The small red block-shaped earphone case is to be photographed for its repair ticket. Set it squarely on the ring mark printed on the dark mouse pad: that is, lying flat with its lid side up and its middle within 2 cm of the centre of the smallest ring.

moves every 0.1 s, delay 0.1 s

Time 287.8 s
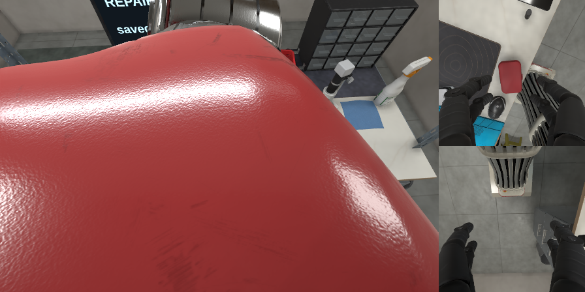C562 R579650240500600500492500600126t518426647i518574647m482574647r482426647e577590159 L555671327500600500542500409083t518553648i518454647m482454647r482546647e482593360

L491530497500494500500
L494526498500496500500i500496500m500496500r500504500
R500499500 L496519499
L498513499
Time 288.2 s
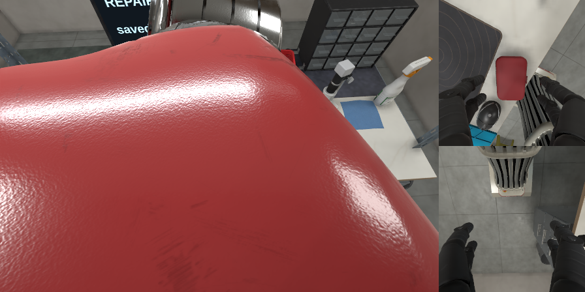C562 R580651235500600500493500600126t518426647i518574647m482574647r482426647e577591153 L554685320500600500549500413095t518556647i518445647m482445647r482556647e481600349

L499507500
hold
hold
hold
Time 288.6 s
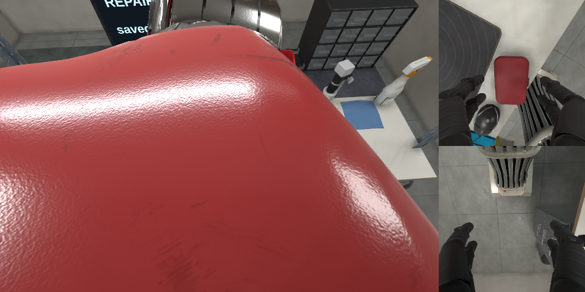C562 R579650240500600500492500600126t518426647i518574647m482574647r482426647e577590159 L552687326500600500549500413095t518556646i518444647m482444647r482556647e479600352

hold
hold
L499498500
L499497500
